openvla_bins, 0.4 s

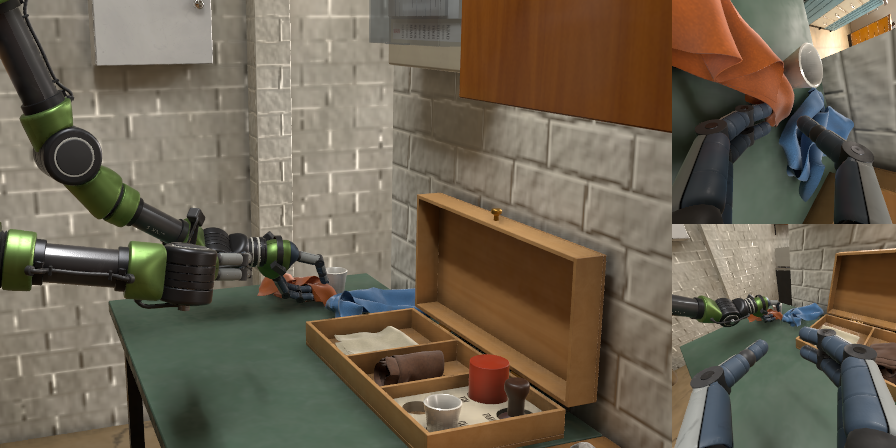R -172 61 1402, 40 0 92, 91 9 -40, 34, tips 0 -26 145, 12 25 147, -12 25 146. L -46 128 1840, 64 52 56, 74 -61 -28, 28, tips 0 23 145, 12 -22 147, -12 -22 147. Base. Camera 586, 0 -97 -23

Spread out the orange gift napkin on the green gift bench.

128 128 128 128 128 128 69 128 128 128 128 128 128 128 128 128 111 123 122 142 131 146 56 128 128 128 128 128 128 128 128 128 128 128 128
